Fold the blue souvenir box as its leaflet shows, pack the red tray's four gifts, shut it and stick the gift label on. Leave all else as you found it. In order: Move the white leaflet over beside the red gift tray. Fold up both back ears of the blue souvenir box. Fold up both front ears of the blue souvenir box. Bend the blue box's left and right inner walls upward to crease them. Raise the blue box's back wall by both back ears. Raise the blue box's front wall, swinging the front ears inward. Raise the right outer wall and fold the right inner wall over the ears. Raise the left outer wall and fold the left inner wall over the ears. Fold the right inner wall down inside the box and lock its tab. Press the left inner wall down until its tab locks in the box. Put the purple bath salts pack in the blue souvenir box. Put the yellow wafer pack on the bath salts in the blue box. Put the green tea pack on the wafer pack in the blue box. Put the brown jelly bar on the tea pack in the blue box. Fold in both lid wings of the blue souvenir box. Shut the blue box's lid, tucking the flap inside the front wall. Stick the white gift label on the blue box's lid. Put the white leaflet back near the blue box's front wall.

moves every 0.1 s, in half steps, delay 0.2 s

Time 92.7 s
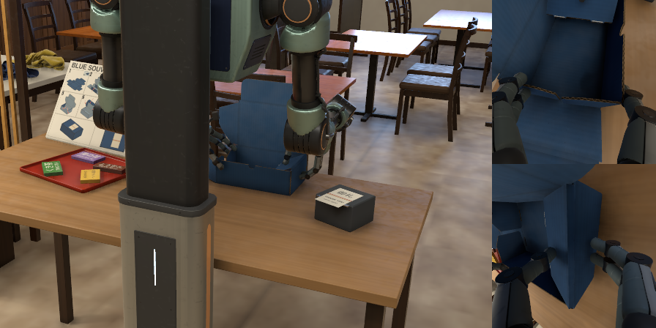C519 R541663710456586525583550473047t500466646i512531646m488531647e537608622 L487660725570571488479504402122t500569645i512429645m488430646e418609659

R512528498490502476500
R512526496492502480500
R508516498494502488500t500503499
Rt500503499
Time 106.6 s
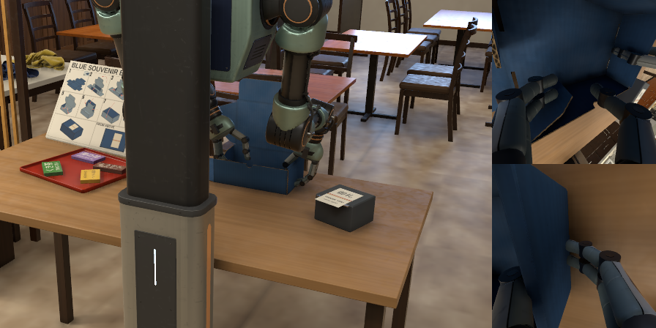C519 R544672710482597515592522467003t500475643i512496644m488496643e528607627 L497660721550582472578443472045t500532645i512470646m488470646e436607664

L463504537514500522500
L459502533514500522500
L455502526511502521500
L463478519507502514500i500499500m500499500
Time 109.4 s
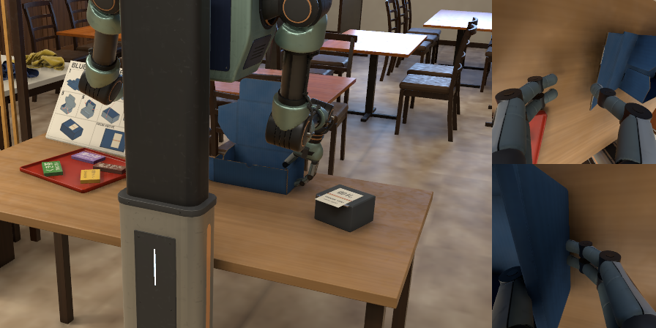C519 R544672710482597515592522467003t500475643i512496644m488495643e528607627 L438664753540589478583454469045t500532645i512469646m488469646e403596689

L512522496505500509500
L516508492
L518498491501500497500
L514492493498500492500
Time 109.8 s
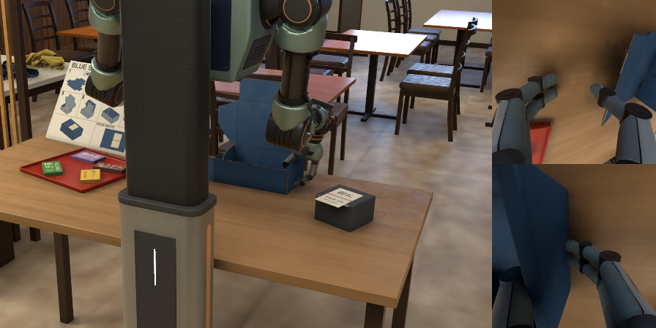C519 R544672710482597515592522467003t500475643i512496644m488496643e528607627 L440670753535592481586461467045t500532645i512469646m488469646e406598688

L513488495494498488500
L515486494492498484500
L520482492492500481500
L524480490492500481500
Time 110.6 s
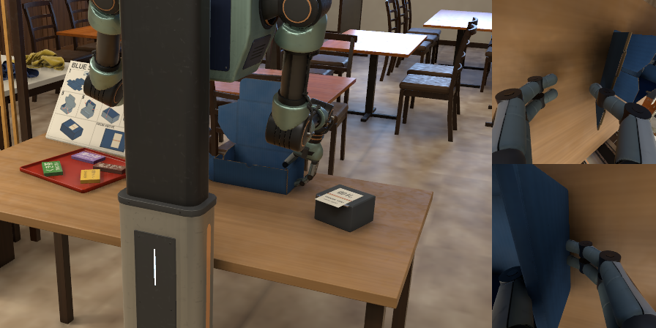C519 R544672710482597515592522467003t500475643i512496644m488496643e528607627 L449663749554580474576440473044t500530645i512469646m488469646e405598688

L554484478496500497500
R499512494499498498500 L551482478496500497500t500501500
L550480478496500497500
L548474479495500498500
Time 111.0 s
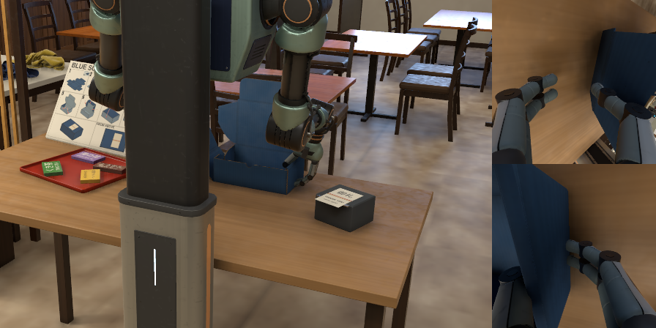C519 R544672710482597515592522467003t500475643i512496644m488496643e528607627 L461660744556578471574437474047t500533646i512469646m488469646e410600685

L533480485t500499499
L514490493
hold
hold
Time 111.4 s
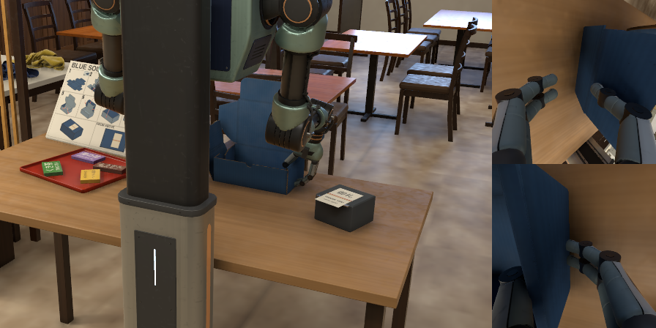C519 R544672710482597515592522467003t500475643i512496644m488496643e528607627 L468657741557576469573436476045t500531645i512469646m488469646e413602683

hold
L522490491499500498500
Ri500483490m500487494 L544480484t500501501
L554480478504500495500
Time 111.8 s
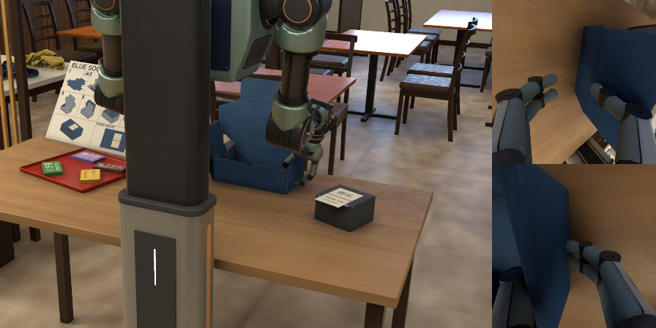C519 R544672710482597515592522467003t500475643i512496644m488496643e528607627 L469656740557576469573436476044t500531645i512469646m488469646e414602683

L554486478511500492500t500502501
L554494478516500492500
L551500480515500494500
L536500486510500497500t500505501
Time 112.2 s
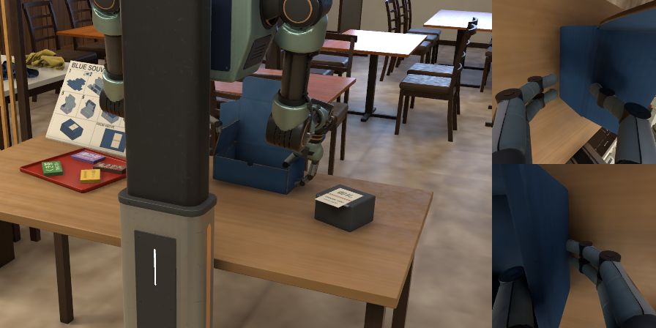C519 R544672710482597515592522467003t500475643i512496644m488496644e528607627 L480653736561575474570434472042t500529645i512469646m488469646e419605676

L517502493t500507501
Lt500506501
Lt500505501
hold
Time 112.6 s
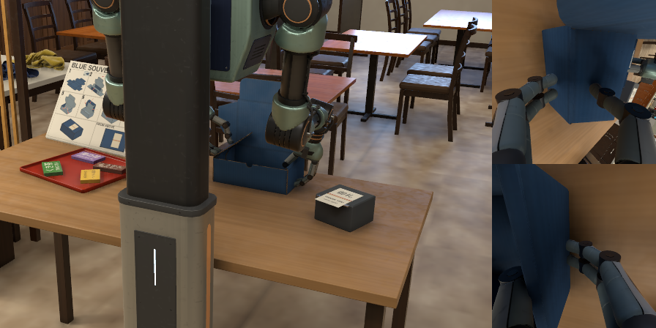C519 R544672710482597515592522467004t500475643i512496644m488496644e528607627 L485653735562575478569434469045t500531645i512469646m488469646e421606673

L507506496504500503500
L519518490512498510500
L525530487516498517500
L516534487512500519500t500501500
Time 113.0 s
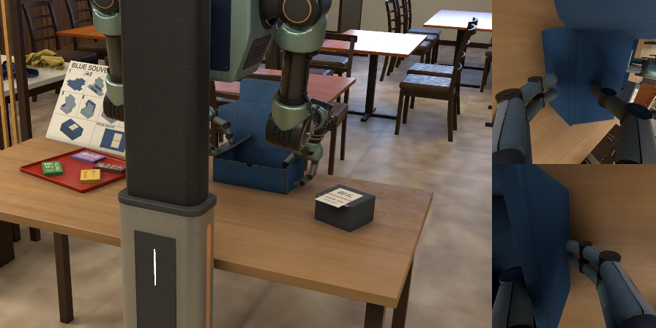C519 R544672710482597515592521467004t500475643i512496644m488496644e528607627 L486655734560578481570437467047t500534646i512469646m488469646e423607671

L505536493509500518500
L498536496508498519500t500499500
L496534497508498519500
L496530500507498521500t500498500
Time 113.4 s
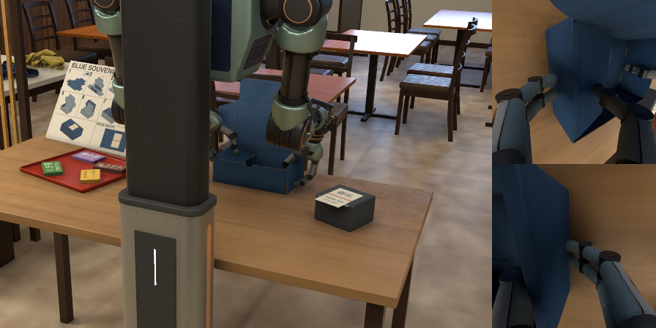C519 R544672710482597515592522467004t500475643i512496644m488495644e528607627 L488662733550586487578450463048t500535646i512469646m488469646e429608667

L493530504509498525500t500497500
L491528505509498525500t500496500
L491524505507498521500t500495500
L495514503t500495500
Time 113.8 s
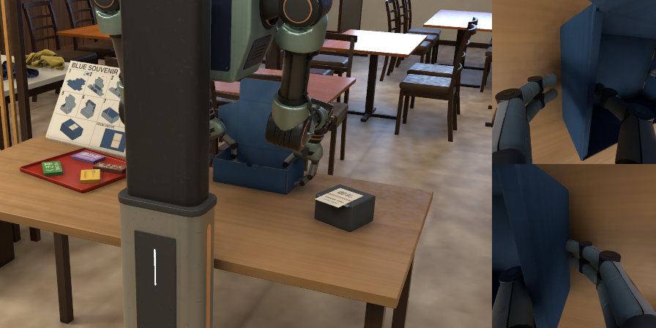C519 R544672710482597515592522467004t500475643i512496644m488495644e528607627 L486669733534594494586467462048t500535646i512469646m488469646e435607665

Lt500495499
L498500501
Lt500496499
Lt500498500i500505500m500505500
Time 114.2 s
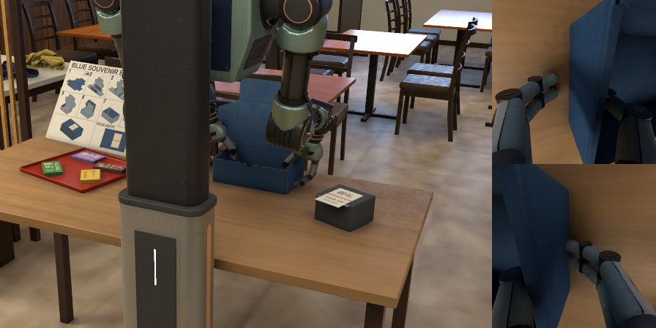C519 R544672710482597515592522467004t500475643i512496644m488495644e528607627 L486670734531595495587470462046t500533646i512469646m488469646e436607664

Lt500499500
Li500505500m500505500
Li500505500m500505500
Li500505500m500505500
Lt500499499i500505500m500505500
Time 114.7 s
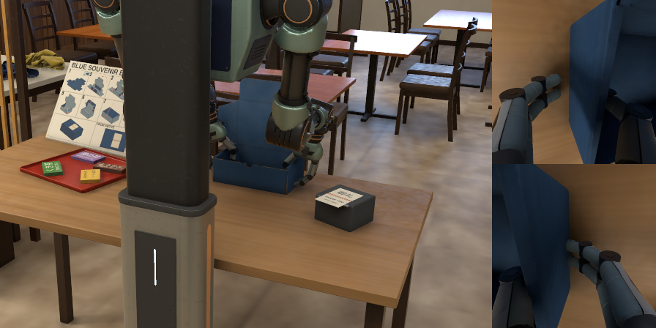C519 R544672710482597515592522467003t500475643i512496644m488495644e528607627 L485670734531595495587470461042t500534646i512475646m488475646e436607664

Rm500487492 Li500505500m500505500
Lt500499500i500505500m500505500
Lt500499500i500505500m500505500
Lt500499500i500505500m500505500
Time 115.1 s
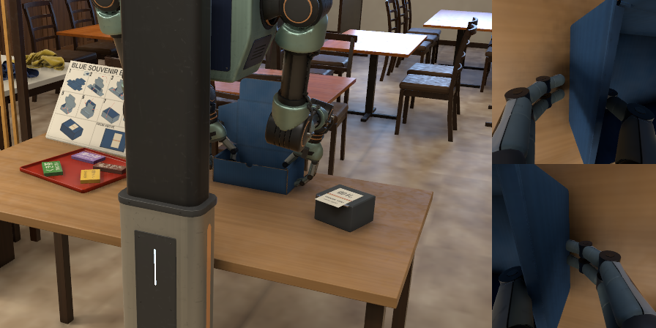C519 R544672710482597515592522467003t500475643i512496644m488495644e528607627 L485670734531595495587470461037t500535645i512481646m488481646e436607664

Lt500499500i500505500m500505500
Li500505500m500505500
Lt500499500i500505500m500505500
Li500505500m500505500
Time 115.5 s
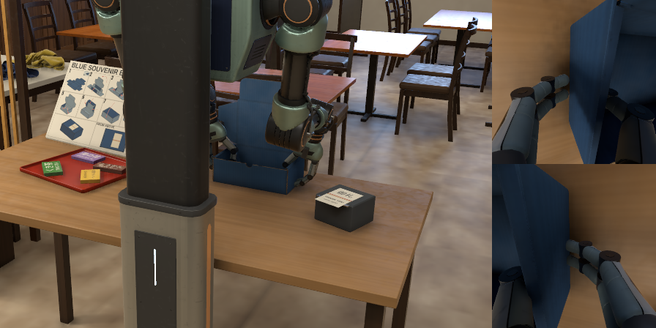C519 R544672710482597515592522467003t500475643i512496644m488495643e528607627 L485670734531595495587470461031t500535646i512487647m488487647e436607664

Li500505500m500505500
Li500505500m500505500
Lt500497499i500501499m500501499
Lt500485497i500509496m500509496
Lt500473492i500516491m500516491
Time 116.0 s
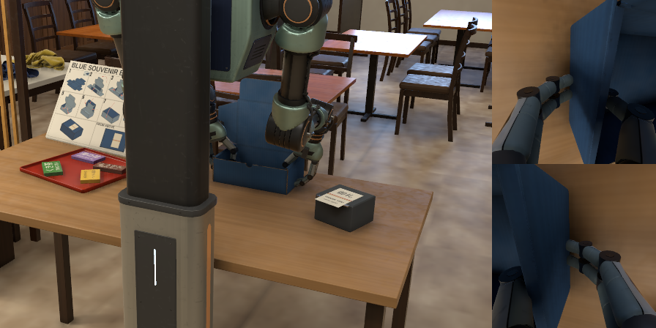C519 R544672710482597515592522467003t500475643i512496644m488495643e528607627 L485670734531595495587470461028t500536646i512491647m488491647e436607664

Lt500470489i500521489m500521489
Lt500472490
Lt500472490i500522489m500522489
hold
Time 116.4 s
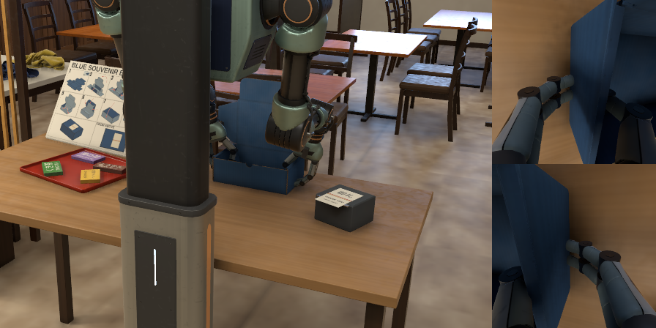C519 R544672710482597515592522467003t500475643i512496644m488495643e528607627 L485670734531595495587470461020t500530645i512493646m488493646e436607664

hold
hold
hold
L502500499500500500500
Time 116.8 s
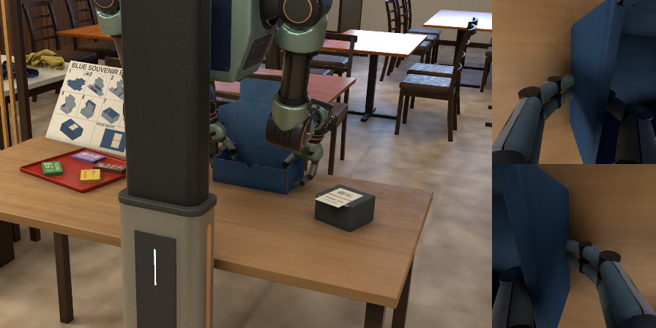C519 R544672710482597515592522467003t500475643i512496644m488495643e528607627 L485670734531595495587470461020t500530645i512494646m488494646e436607664

hold
hold
hold
hold
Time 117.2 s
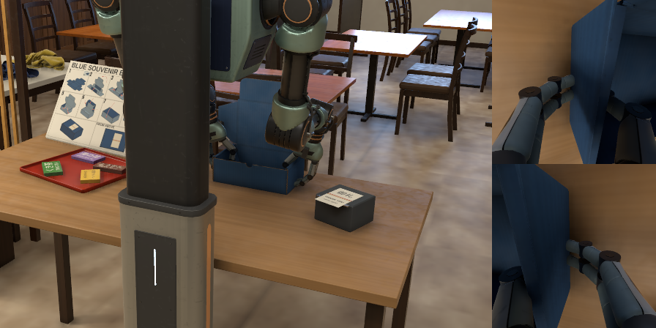C519 R544672710482597515592522467003t500475643i512496644m488495643e528607627 L485670734530595495587470461018t500529644i512494646m488494646e436607664

hold
hold
L502500499
L502504499
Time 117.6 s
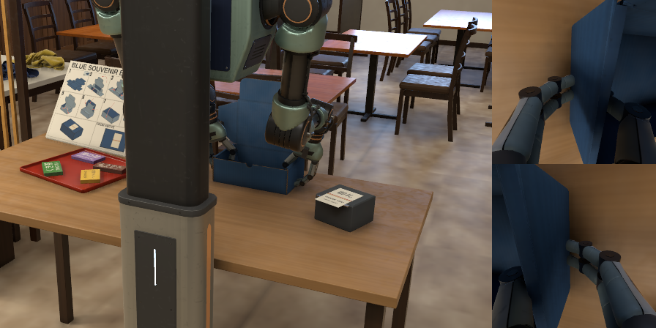C519 R544672710482597515592522467003t500475643i512496644m488495643e528607627 L485670734530595495587470461017t500527644i512494646m488494646e436607664

L501506497
L501508497
hold
hold
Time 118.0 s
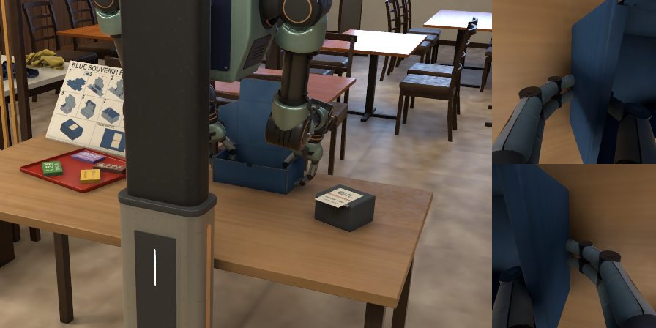C519 R544672710482597515592522467003t500475643i512496644m488495643e528607627 L485671734531595495587470461016t500527644i512494646m488494646e436607665

L503504496t500484495i500514493m500514493
L504500495499500498500t500496499i500504499m500504499
L506498495500500496500t500501500i500499500m500499500
L506494495500500496500t500502500i500498500m500498500
L508492494500500496500t500503500i500498499m500498499
L508492494499500494500t500505500i500495499m500495499
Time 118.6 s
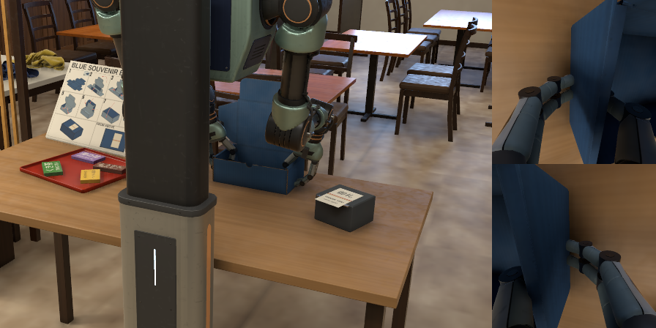C519 R544672710482597515592522467003t500475643i512496644m488495643e528607627 L485670734533594495587468461022t500530644i512490647m488490647e435607664

L507492496497500495500t500511501i500480499m500480499
L507492496497500495500t500512501i500478499m500478499
L505492497497500495500t500510500m500482499
L503492496t500506500i500495500m500494500
